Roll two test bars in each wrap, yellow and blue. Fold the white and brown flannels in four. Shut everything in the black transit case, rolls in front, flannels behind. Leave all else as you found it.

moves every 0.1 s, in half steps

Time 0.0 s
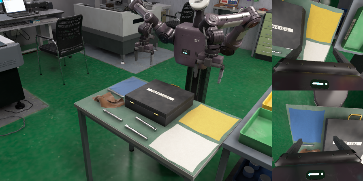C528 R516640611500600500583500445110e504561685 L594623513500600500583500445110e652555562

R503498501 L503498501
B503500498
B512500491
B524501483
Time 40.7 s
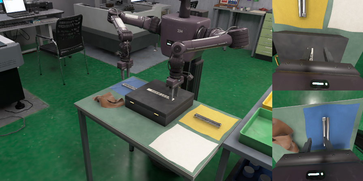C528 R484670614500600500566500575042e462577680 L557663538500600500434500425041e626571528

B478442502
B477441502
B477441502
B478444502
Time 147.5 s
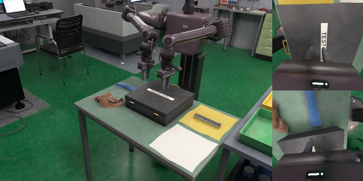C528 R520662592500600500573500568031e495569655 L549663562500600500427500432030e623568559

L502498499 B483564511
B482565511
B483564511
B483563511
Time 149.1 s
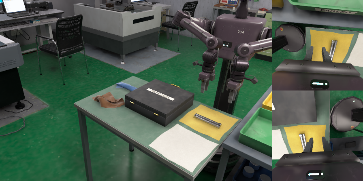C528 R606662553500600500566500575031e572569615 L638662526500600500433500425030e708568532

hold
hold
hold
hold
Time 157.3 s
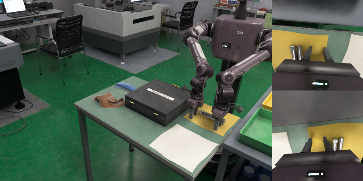C528 R589691529500600500567500574039e588591598 L617691503500600500433500425039e677591539

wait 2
L503498503
L505498503
hold
R502498506
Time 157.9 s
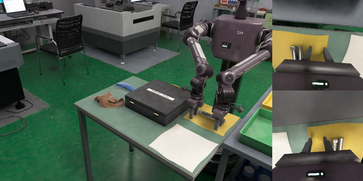C528 R589691529500600500567500574039e588591598 L617691503500600500433500425039e678591539

hold
hold
R499502503 L503502503
R498506501 L503506501
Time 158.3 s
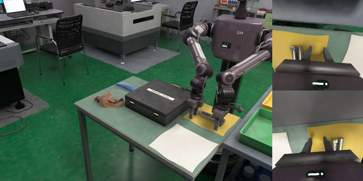C528 R589692529500600500567500574039e587591599 L618692503500600500433500425039e678591539

R498508501 L501508502
R498506501 L501506502
R499506503 L501506502
R501506502 L501506502
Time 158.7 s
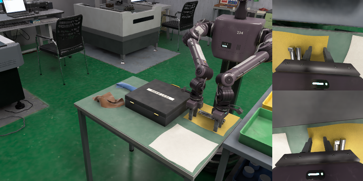C528 R588694528500600500567500574039e588593598 L617694502500600500433500425039e677593539

R501504502 L501504502
L501502502
R499504503e509518495
Re510516497
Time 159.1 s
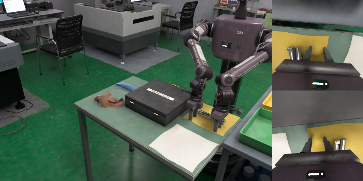C528 R588694528500600500567500574039e589594598 L617694502500600500433500425039e676593540

hold
hold
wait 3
R502504506500500500497 L503502503500502500496
R502504506500500500492 L504502505500502500490
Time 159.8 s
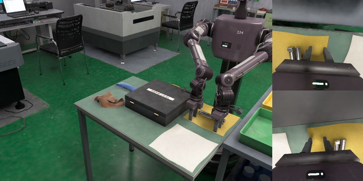C528 R588694528500600500567500574039e589594598 L617694502500600500433500426039e676593540

R502504508 L504502507500500500490
R505504509 L504502507
R505504509 L506502506500500500497
R505504509500500500492 L507502508500500500493
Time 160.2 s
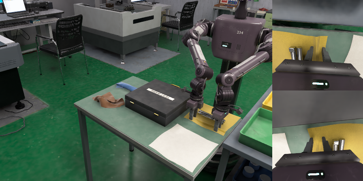C528 R589694529500600500567500574031e588594598 L618694503500600500433500426029e677593539

R505504509 L507502508
R505504509500500500497 L506502506500500500491
R505504509 L506502506
R505504509502500499495 L506502506500500500497
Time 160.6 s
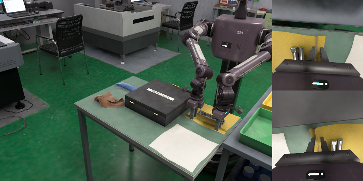C528 R589694529500600499567501574020e587593599 L618694504500600500433500426018e679592538

R505504509 L507502508
R505504509500500500496 L506502506500500500497
R505504509 L506502506
R505504509500500500497 L506502506500500500497
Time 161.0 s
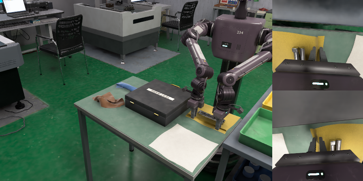C528 R590694530500600499567501574011e586593599 L619694505499600500433499426012e680592537

R505504509 L506502506
R505504509502500499497 L506502506499500498497
R505504509 L506502506
R505504509 L506502506
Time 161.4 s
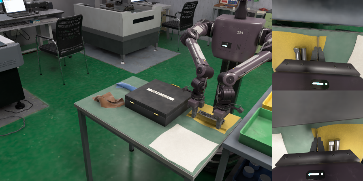C528 R591694531500600500567500574002e585593600 L620694506500600499433500426002e681591537

R505504509 L509502508
R505504509500500500497
L506502504
hold
